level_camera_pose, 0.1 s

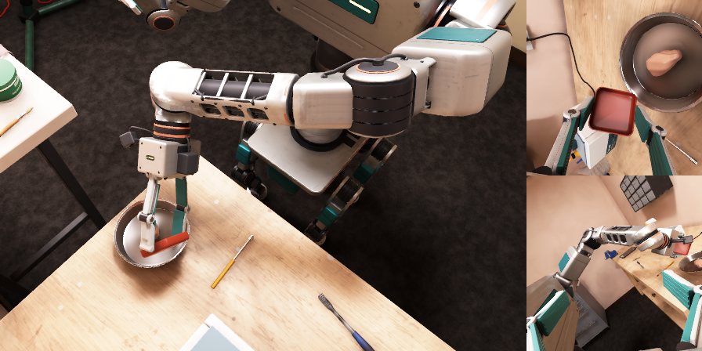R -161 561 736, 62 7 -78, -74 40 -55, 144. L -146 752 287, -9 65 -76, 53 68 51, 69. Camera 1744, 4 87 49, 100 -5 0
R460640434562507422426540445144 L463688322491565424553568551069

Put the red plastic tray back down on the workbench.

L471686319492570429534569563059
